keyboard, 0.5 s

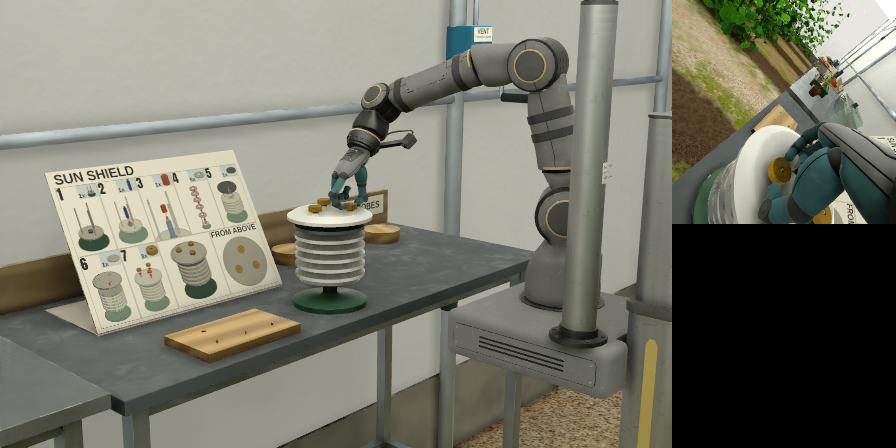R 24 330 1583, 0 100 -1, -69 0 -72, 19, tips 14 17 90, 14 61 92, 6 37 62. Base. Camera 1355, 0 22 98, 100 0 0

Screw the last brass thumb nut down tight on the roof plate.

> s1 x8 thumb 1 5 0 index 1 -5 0
